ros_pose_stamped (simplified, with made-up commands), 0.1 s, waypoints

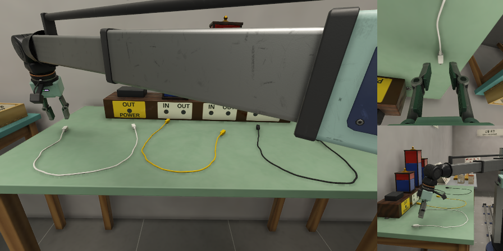R 865 -640 75, 8 -27 -96, 96 29 0, 34. Camera 430 -9 310, -3 -92 -39, -100 2 3
pose: {position: {x: 0.8647, y: -0.6402, z: 0.0753}, orientation: {x: 0.591, y: 0.794, z: -0.085, w: 0.114}}
gripper: {position: 0.0339}

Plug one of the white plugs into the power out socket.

pose: {position: {x: 0.8681, y: -0.6469, z: 0.0731}, orientation: {x: 0.599, y: 0.787, z: -0.090, w: 0.115}}
gripper: {position: 0.0331}
